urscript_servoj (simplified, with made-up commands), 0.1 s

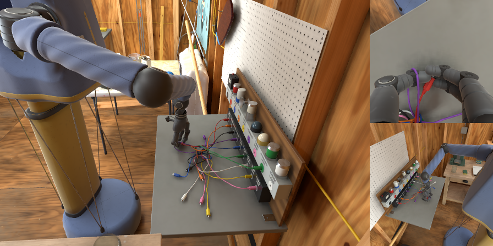R joints 81 16 -113 106 -67 -14 100, 586 43 17, -3 1 -100, 20 98 1, 0, tips 0 -12 158, 15 -3 157, -15 14 161. Torso joints 853. Base. Camera 874 -969 837, -21 81 -54, 97 26 1
servoj([1.4130, 0.2774, -1.9658, 1.8494, -1.1745, -0.2374, 1.7523])
rq_move(255)
set_thumb([0.000, -0.012, 0.158])
set_index([0.015, -0.003, 0.157])
set_middle([-0.015, 0.014, 0.161])
set_torso([0.853])
set_base([0.000, 0.000, 0.0000])

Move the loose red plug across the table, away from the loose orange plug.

servoj([1.4052, 0.2693, -1.9749, 1.8433, -1.1703, -0.2680, 1.7548])
set_thumb([0.000, 0.006, 0.146])
set_index([0.015, -0.013, 0.150])
set_middle([-0.015, -0.004, 0.151])
set_base([0.000, 0.000, 0.0002])
